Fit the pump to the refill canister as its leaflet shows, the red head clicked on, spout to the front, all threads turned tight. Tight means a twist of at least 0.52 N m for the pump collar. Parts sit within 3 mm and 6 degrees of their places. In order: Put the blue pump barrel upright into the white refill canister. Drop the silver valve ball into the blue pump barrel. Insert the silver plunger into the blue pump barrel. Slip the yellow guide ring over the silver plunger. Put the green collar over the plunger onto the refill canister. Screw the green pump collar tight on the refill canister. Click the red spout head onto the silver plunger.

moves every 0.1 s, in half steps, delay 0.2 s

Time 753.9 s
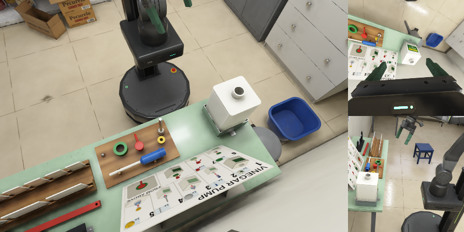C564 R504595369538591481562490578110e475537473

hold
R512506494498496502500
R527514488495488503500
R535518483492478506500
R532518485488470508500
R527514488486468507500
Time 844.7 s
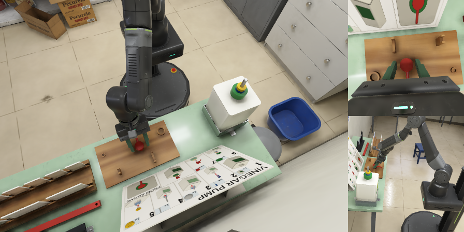C564 R473689305517590460408500461051e479561382

R502498502500500500460
R502498502500500500460
R502498502500500500460
R500498502500500500490
R500498502500500500490
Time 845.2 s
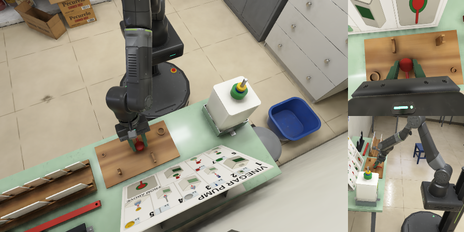C564 R473689305517590460408500461034e479561382

R502498502500500500490
hold
hold
hold
hold
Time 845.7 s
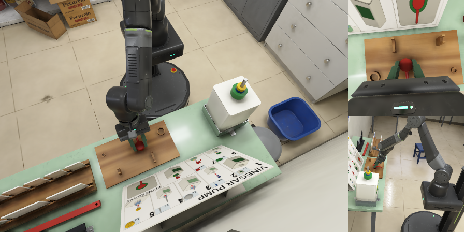C564 R473689305517590460408500461033e479561382

hold
R500470502
R503440503
R518422510
R537418517
R558420523
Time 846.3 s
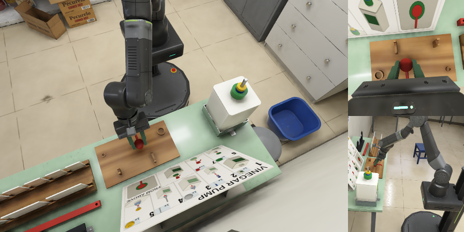C564 R473682305517590460408500461033e479558386

R573428531
R580436535500502500500
R584438536
R586440536
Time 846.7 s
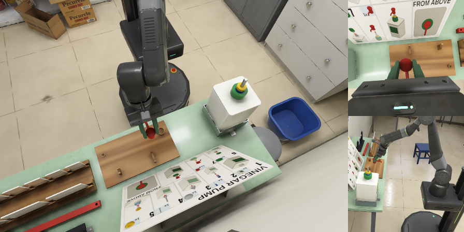C564 R487664311517590460408500461033e485549400

R584440536
R584440536
R584440536498502500500
R584440537
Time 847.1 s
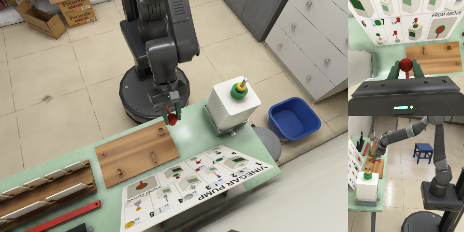C564 R506651318516590460408500462033e491543414

R584440537
R584440536500500498500
R585440534
R583440533
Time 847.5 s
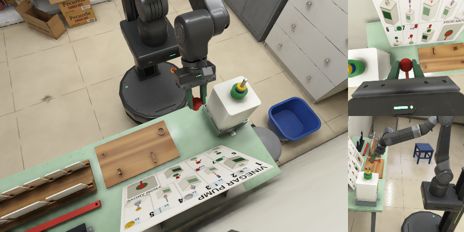C564 R522639325515590459407499463033e493539426

R582440535500502500500
R584440536
R582442535
R575454531500500498500
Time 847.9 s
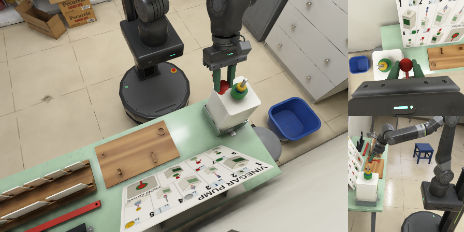C564 R544624334515590459407499464033e495538433

R566468527
R543490518
R520508511
R505510503
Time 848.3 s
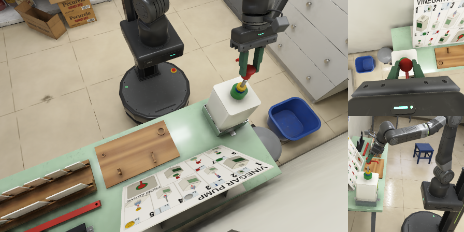C564 R559615340515590459407499464033e497538436

hold
hold
R498498502
hold
hold
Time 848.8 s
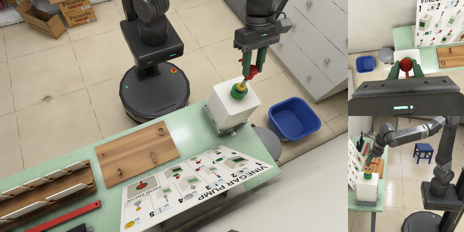C564 R561617341516590459407500464033e499538435

hold
R496500499
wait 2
R498498502
hold
R498504502
R496512501
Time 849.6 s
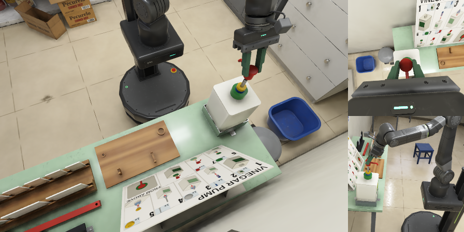C564 R561617341516590459407500464033e499538435

R496516499
R498512500
R500508502
R500508502
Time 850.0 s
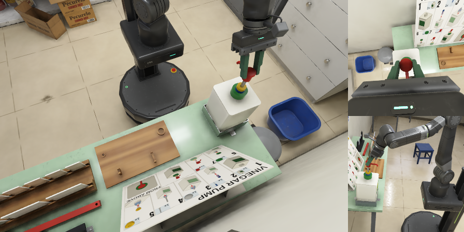C564 R560620340515590459407500464033e499538435

R498508502
R498508502
hold
R500504502
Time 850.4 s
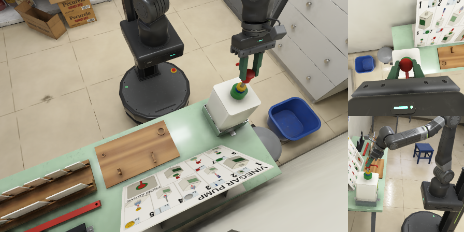C564 R560622341516590459407500464033e499538434

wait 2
R500510500
R500518500
R500522500
R498526502
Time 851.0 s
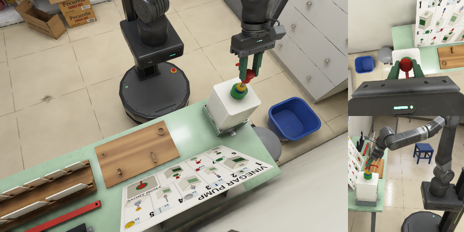C564 R560622341516590459407500464033e500538434

R498532500
R500534500
hold
R498532500
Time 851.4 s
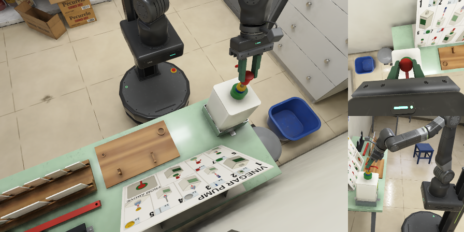C564 R560624341516589458407500464033e500538434

hold
hold
R500516500
R500502500505500503521
